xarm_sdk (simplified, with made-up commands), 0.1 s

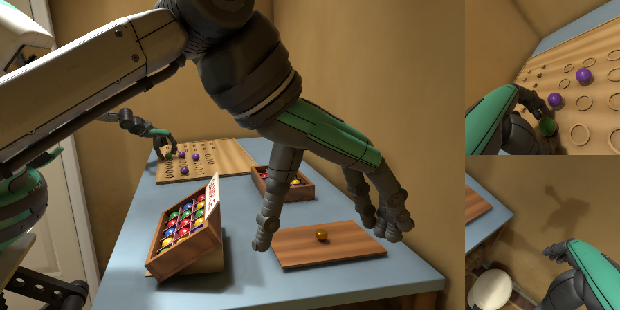R 519 -377 216, 0 0 -100, 100 0 0, 96, tips 15 -12 123, 21 106 124, 4 106 125, -13 107 122, -28 104 102. L 401 649 32, 20 12 -97, -81 -54 -23, 37, tips 15 -21 125, 24 -73 126, 6 -73 126, -10 -40 66, -22 -39 59. Base. Camera 379 -637 377, 21 94 -28, 97 -23 -5
right.set_servo_cartesian([519.4, -376.8, 216.1, -180.0, 0.0, 90.0])
right.set_gripper_position(850)
right.move_thumb(15.0, -12.1, 123.1)
right.move_index(21.1, 105.7, 124.2)
right.move_middle(4.0, 106.4, 125.3)
right.move_ring(-12.5, 106.7, 121.6)
right.move_little(-28.1, 104.4, 102.2)
left.set_servo_cartesian([400.8, 649.0, 32.4, -166.5, -0.7, -56.3])
left.set_gripper_position(330)
left.move_thumb(15.2, -20.7, 124.5)
left.move_index(23.9, -72.9, 125.6)
left.move_middle(6.0, -73.0, 125.8)
left.move_ring(-9.8, -40.4, 65.9)
left.move_little(-21.6, -39.1, 59.4)
base.move(0.0, 0.0, 0.0)

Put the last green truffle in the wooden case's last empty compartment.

right.set_servo_cartesian([519.5, -376.9, 216.0, -180.0, 0.0, 90.0])
right.move_index(21.1, 105.6, 124.2)
right.move_ring(-12.6, 106.7, 121.6)
left.set_servo_cartesian([400.7, 649.2, 32.6, -166.4, -0.7, -56.3])
left.set_gripper_position(235)
left.move_thumb(15.2, -25.7, 124.5)
left.move_index(23.9, -66.9, 125.6)
left.move_middle(6.0, -67.0, 125.8)
left.move_little(-21.1, -39.1, 58.6)
base.move(0.1, -0.1, 0.0)
